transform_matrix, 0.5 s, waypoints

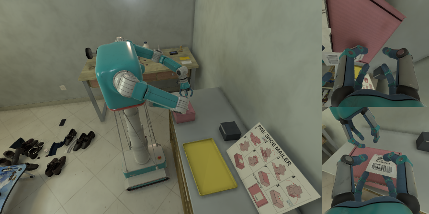R 368 -52 986, 89 19 -41, -15 -73 -66, 51, tips 0 -32 123, 32 0 123, 0 32 124, -32 0 123. L 478 -2 983, 12 -28 -95, 39 89 -22, 47, tips 0 30 124, 31 0 123, 0 -31 123, -31 0 123. Base. Camera 53 -998 1842, 14 73 -67, 97 -25 -6
right matrix: 0.429 -0.150 0.891 0.368 -0.653 -0.732 0.192 -0.052 0.624 -0.664 -0.412 0.986; gripper: 0.051; thumb: 0.000 -0.032 0.123; index: 0.032 0.000 0.123; middle: 0.000 0.032 0.124; ring: -0.032 0.000 0.123
left matrix: -0.911 0.395 0.118 0.478 0.350 0.893 -0.283 -0.002 -0.217 -0.216 -0.952 0.983; gripper: 0.047; thumb: 0.000 0.030 0.124; index: 0.031 0.000 0.123; middle: 0.000 -0.031 0.123; ring: -0.031 0.000 0.123
base: 0.000 0.000 0.000

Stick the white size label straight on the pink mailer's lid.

right matrix: 0.397 -0.160 0.904 0.390 -0.620 -0.773 0.136 -0.026 0.677 -0.614 -0.406 0.977; gripper: 0.049; index: 0.031 0.000 0.123; middle: 0.000 0.031 0.123; ring: -0.032 0.000 0.122
left matrix: -0.811 0.582 0.056 0.476 0.544 0.786 -0.294 -0.017 -0.215 -0.208 -0.954 0.977; gripper: 0.048
